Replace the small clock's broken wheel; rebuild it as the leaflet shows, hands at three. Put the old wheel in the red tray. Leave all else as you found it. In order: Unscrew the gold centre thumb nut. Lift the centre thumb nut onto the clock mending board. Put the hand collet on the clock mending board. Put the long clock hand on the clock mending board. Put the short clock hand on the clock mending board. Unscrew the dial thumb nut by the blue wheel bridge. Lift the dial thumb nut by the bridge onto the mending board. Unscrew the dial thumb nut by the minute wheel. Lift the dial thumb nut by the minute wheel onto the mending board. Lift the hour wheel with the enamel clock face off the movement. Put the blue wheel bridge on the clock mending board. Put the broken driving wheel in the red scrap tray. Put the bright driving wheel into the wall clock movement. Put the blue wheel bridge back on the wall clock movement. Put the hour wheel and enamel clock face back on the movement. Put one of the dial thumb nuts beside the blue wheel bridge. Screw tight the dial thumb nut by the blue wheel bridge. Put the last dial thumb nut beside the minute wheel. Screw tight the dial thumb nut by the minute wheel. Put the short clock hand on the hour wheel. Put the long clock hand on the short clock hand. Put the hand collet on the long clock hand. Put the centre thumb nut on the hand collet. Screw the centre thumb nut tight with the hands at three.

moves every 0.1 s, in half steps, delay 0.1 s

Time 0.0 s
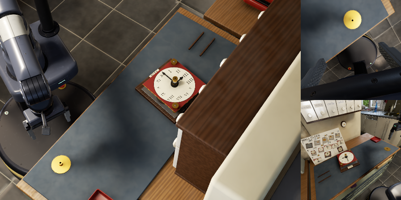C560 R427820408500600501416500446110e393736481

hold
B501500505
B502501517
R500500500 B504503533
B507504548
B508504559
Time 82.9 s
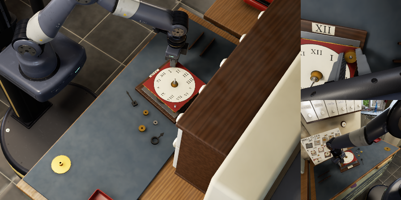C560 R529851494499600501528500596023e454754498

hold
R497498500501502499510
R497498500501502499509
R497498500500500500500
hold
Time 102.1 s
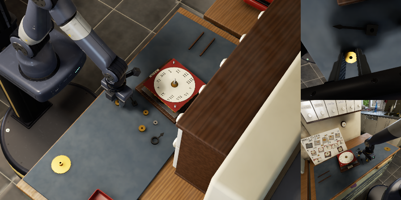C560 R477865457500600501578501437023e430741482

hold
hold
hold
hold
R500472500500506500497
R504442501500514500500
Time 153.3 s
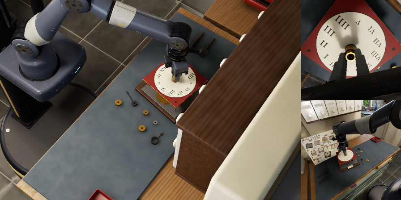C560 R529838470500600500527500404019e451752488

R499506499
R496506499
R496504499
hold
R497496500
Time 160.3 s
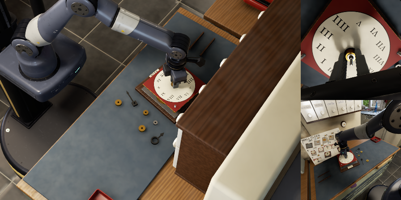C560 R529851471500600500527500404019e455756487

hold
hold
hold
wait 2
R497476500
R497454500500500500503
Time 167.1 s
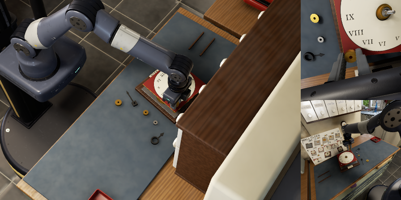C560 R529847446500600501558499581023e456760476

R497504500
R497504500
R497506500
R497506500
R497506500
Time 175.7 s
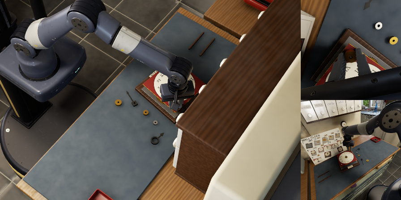C560 R529851446500600500401500484023e457761476

R497498500500612500500
R497498500500612500500
R497498500500614500500
R497498500500614500500
R497498500501614499500
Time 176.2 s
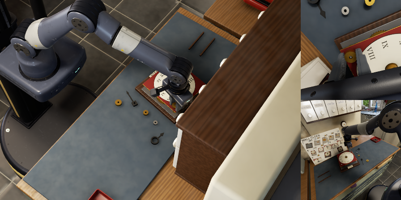C560 R529851446500600500447500585023e457761476

R497498500501606499500
R497498500500566500500
R497498500500524500500
hold
hold
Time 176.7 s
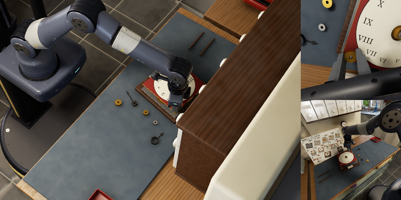C560 R529851446500600500516500599023e457761476

R497496500500500500510
R497496500500500500509
R497498500
hold
R497498500500492500500
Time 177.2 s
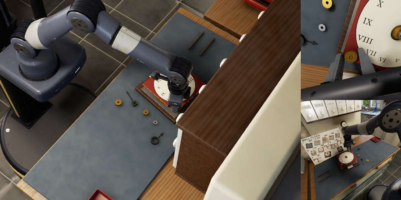C560 R529851446500600500517500599032e457761476

R497498500500452500500
R497498500500410500500
R497498500500390500500
R497498500500386500500
R497498500500386500500
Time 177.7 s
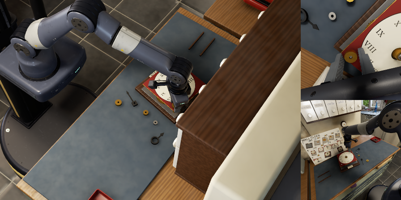C560 R529851446500600500461500592032e457761476

R497498500500388500500
R497498500500388500500
R497498500500388500500
R497498500501386499500
R497498500501388499500
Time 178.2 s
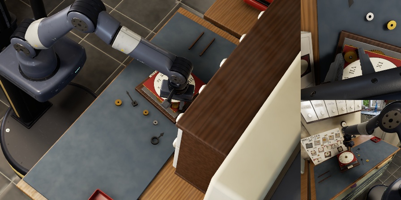C560 R529851446500600500400499510032e457761476

R497498500500388500500
R497498500499388499500
R499498499499390499500
R499498499500388500500
R497498500500386500500
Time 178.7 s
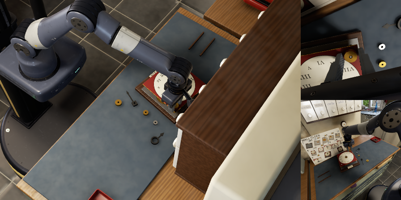C560 R529851446500600500443500418032e457760476

R497498500500388500500
R497498500499390499500
R497500500499386499500
R497498500500386500500
R497498500500388500500
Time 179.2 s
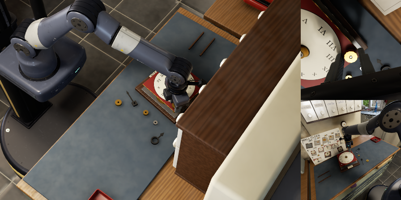C560 R529851446500600501545500411032e457760476

R497498500500386500500
R497498500499394499486
R500498500499434499500
R497498500500476500500
R497498500500496500500
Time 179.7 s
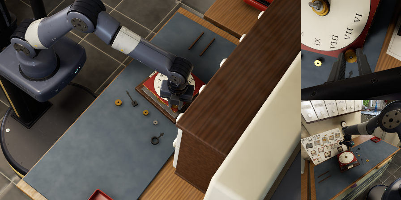C560 R529851446500600500598500482023e457761476

R497498500500508500500
R497498500500548500493
R497498500500590500504
R497498500500610500500
R497498500500614500500
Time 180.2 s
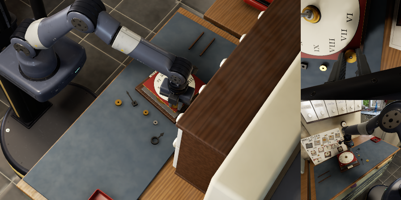C560 R529851446500600500592500460023e457761476

R497498500500612500500
R497498500500614500500
R497498500500614500500
R497498500500614500500
R497498500501614499500
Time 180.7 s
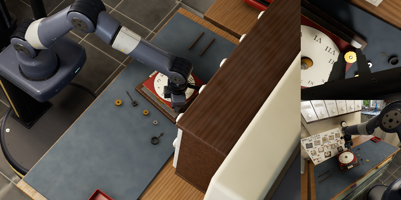C560 R529851446500600500499500400023e457761476

R497498500501612499500
R497498500500614500500
R497498500500614500500
R497498500501612499500
R497498500501614499500
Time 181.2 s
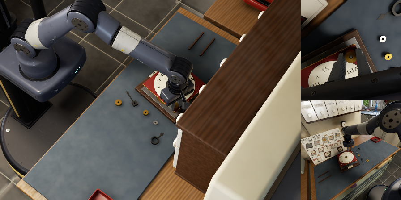C560 R529851446500600500417500444023e457761476

R497498500501612499500
R497498500500612500500
R497498500500614500500
R497498500501614499500
R497498500501612499500
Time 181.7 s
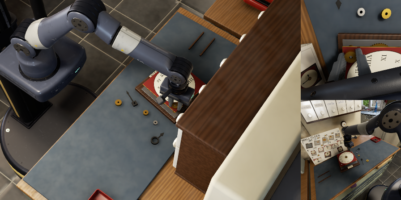C560 R529851446500600500417500555023e457761476

R497498500500614500500
R497498500501616501500
R497498500500606500500
R497498500500566500500
R497498500500522500500
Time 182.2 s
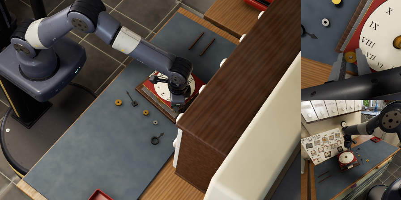C560 R529851446500600500507500600023e457761476

hold
hold
R497498500500500500510
R497498500500500500509
hold
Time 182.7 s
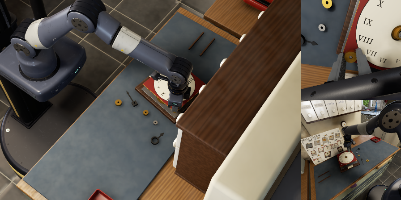C560 R529851446500600500517500599028e457761476

hold
R497498500500492500500
R497498500500452500500
R497498500500410500500
R497498500500390500500
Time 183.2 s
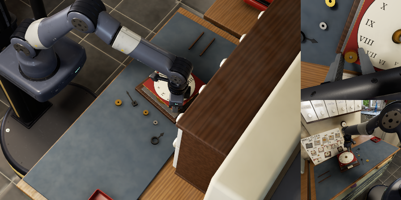C560 R529851446500600500510500600032e457761476

R497498500501386499500
R497498500501386499500
R497498500500386500500
R497498500499386499500
R499498499499386499500
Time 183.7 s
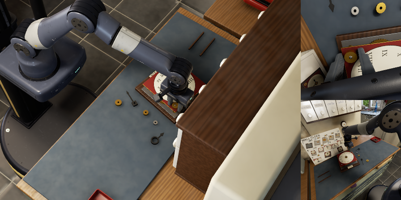C560 R529851446500600501414499551032e457761476

R499498499500388500500
R497498500500388500500
R497498500500388500500
R497498500500386500500
R497498500500388500500
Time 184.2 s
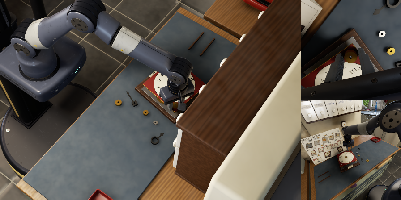C560 R529851446500600500414500448032e457761476

R497498500500386500500
R497498500500386500500
R497498500500388500500
R497498500499386499500
R497498500499388499500
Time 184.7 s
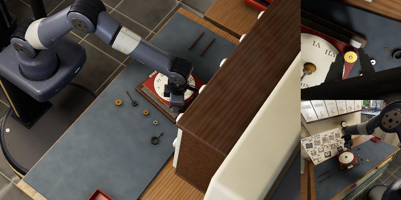C560 R529851446500600501504501400032e457761476

R499498501500388500500
R500498500500388500500
R497498500500386500500
R496498499500394500486
R497498500500436500500
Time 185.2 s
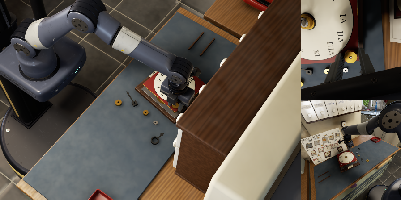C560 R529851446500600501590501456032e457761476

R497500500500478500500
hold
R497500500500508500500
R497500500500548500493
R497500500500592500504
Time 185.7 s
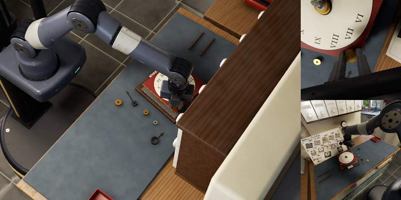C560 R529851446499600501598501481023e457761476

R497500500500614500500
R497500500500616500500
R497500500500616500500
R497500500500616500500
R497500500500614500500
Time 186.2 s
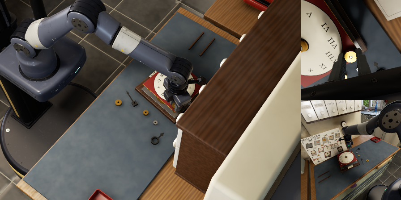C560 R529851446500600501548501412023e457761476

R497500500500616500500
R497500500500616500500
R497500500500616500500
R497500500500614500500
R497500500500614500500
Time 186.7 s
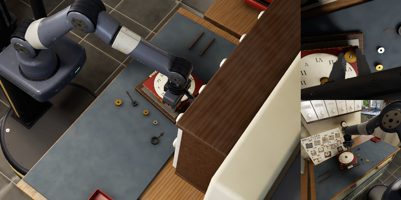C560 R529851446500600500436500423023e457761476

R497500500500616500500
R497500500500614500500
R497500500500616500500
R497500500500616500500
R497500500501614499500
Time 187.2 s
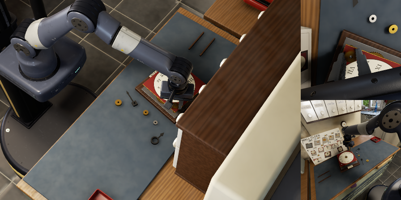C560 R529851446500600500401500511023e457761476

R497500500501610499500
R497500500500566500500
R497500500500522500500
hold
hold
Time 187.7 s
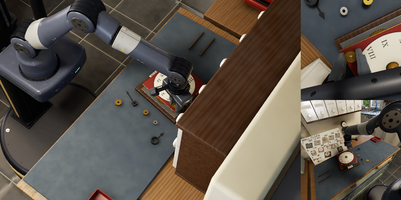C560 R529851446500600500441500581023e457761476

R497500500500500500515
hold
hold
hold
hold
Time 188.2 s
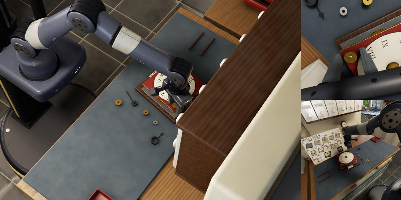C560 R529852446500600500442500581038e457761476

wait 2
R497478500
R492460500500494500500
R471460506500460500500
R444472511500424500500
R421482515500406500500
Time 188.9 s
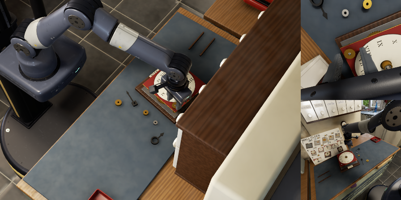C560 R527846447500600500432500573038e454757477

R410492518500402500500
R407498518500400500500
R407498518500400500500
R407500518500402500500
R407502518499400501500
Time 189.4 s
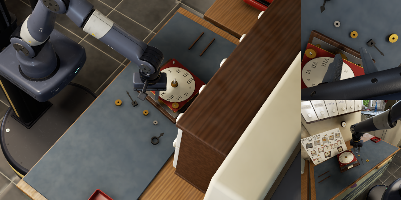C560 R504844451501600500400501490038e436744482

R409512517499400501500
R413526518500400503500
R427546515500400503500
R447560511500400500500
R471556506500402500500
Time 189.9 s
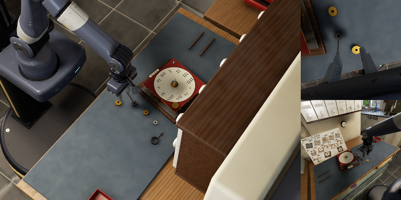C560 R480850456500600500450500413038e423738487

R487542502499408501500
R497522500500442500500
hold
R499498499500498500500
hold
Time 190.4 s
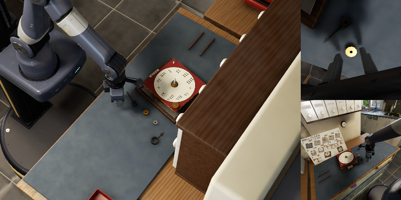C560 R477859457500600501511501401038e426739485

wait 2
R497512500
R497524500
R499528499
R500524500
R499514501
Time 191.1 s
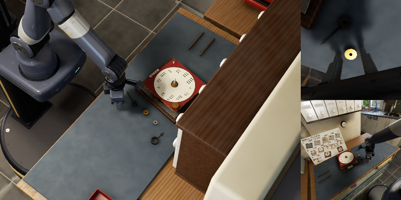C560 R476863457500600501511501401038e429741483

hold
hold
R499500499500500500480
hold
hold
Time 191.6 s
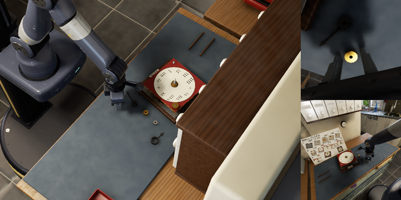C560 R476865457500600501511501401034e430741482

hold
hold
hold
R499494501500500500493
R500476500500500500504
R499462499
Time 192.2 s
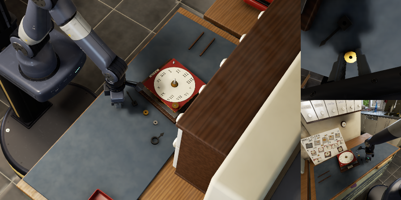C560 R476865457500600501510501401023e430741482

R499472499
R497490500
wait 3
R500498500
hold
hold
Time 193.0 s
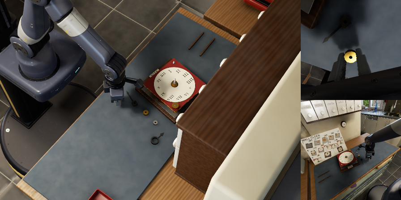C560 R477860457500600501511501401023e426740484

hold
R501476501500460500500
R507452507500420500500
R525438520499408499500
R545436533500406500500
R563452544500406500500
